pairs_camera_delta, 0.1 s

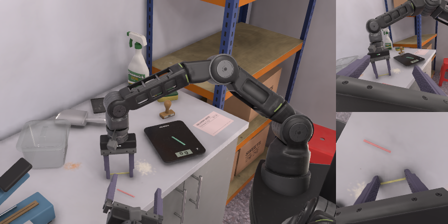R -160 204 1216, -3 86 51, -99 5 -14, 64. L -82 195 949, 0 -49 87, 92 35 20, 110. Camera 861, 4 -83 -55

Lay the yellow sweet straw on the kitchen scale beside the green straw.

R: position x=+9 y=-17 z=-2 rotation rx=-1.9 ry=+2.1 rz=+0.9 grip=-1 | L: position x=+0 y=+0 z=+0 rotation rx=+0.0 ry=+0.0 rz=+0.1
